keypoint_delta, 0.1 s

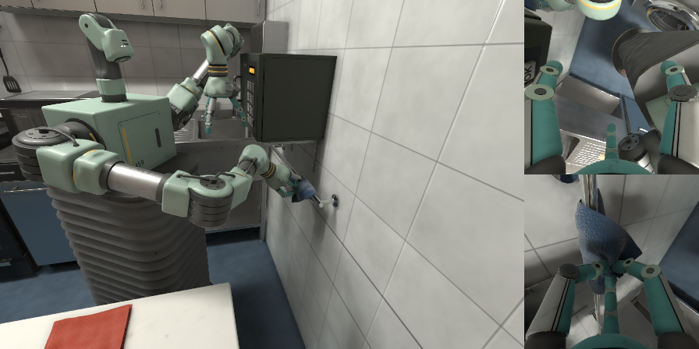R 138 449 781, 67 64 37, -74 63 25, 5, tips 0 -11 144, 8 5 143, -10 3 143. L -134 211 787, 0 100 0, -29 0 -96, 142, tips 0 82 147, 71 -41 147, -71 -41 147. Camera 1373, 2 45 89, 100 -3 0

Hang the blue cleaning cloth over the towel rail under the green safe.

R500500500497502501504497499t500514491i481489486m521490486 L500500500500500500500500500
